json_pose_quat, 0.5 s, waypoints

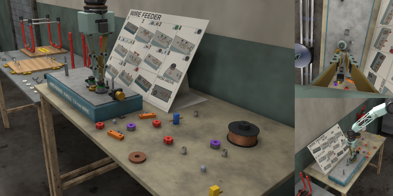R 836 353 962, 0 0 -100, 100 0 0, 12. Base. Camera 309 -644 1308, 57 73 -38, 79 -61 1
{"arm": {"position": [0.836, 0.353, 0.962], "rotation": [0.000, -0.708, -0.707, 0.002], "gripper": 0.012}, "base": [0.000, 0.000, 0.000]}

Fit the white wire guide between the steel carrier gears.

{"arm": {"position": [0.836, 0.354, 0.942], "gripper": 0.000}}
